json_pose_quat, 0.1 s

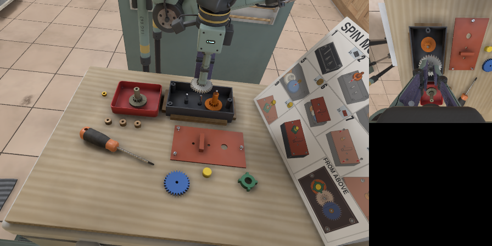R 559 145 138, 1 0 -100, 100 6 1, 11. Base. Camera 1032 135 516, -63 -3 -78, -14 99 7
{"arm": {"position": [0.559, 0.145, 0.138], "rotation": [0.004, 0.686, 0.728, 0.003], "gripper": 0.011}, "base": [0.000, 0.000, 0.000]}

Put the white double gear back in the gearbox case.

{"arm": {"position": [0.554, 0.148, 0.111], "rotation": [0.002, 0.686, 0.728, 0.000], "gripper": 0.007}}
